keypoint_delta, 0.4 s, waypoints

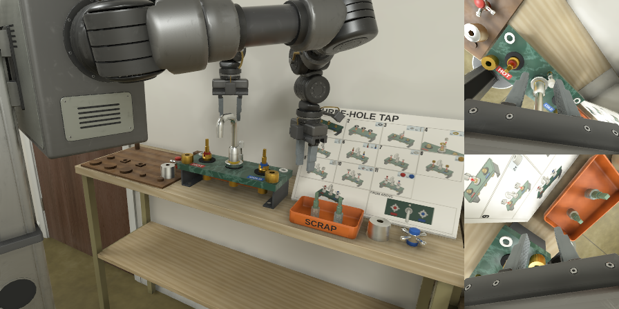R 207 312 870, 0 100 0, 37 0 -93, 43. L -4 221 1055, 1 100 0, 100 -1 4, 43. Base. Camera 434, 0 31 95, 100 -1 0

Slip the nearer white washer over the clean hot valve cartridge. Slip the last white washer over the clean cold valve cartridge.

R464510550511500503493500497 L420560530497500518503500482 B500500500
